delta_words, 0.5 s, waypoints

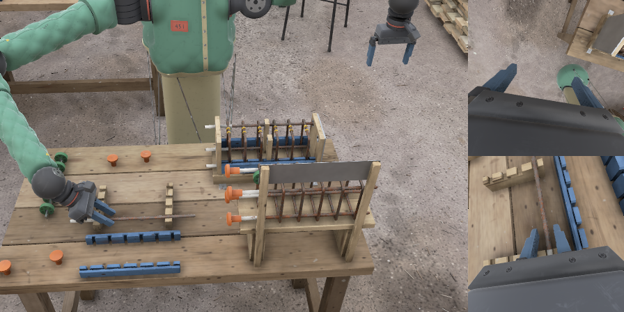R -349 1116 940, 67 74 5, 8 1 -100, 30. L 505 825 1355, 0 100 0, -99 0 -13, 110. Base. Camera 1154, 1 68 74, 100 -2 0

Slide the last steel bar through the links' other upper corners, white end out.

R right 3 down 11 tipaway 0 L right 0 B500500500
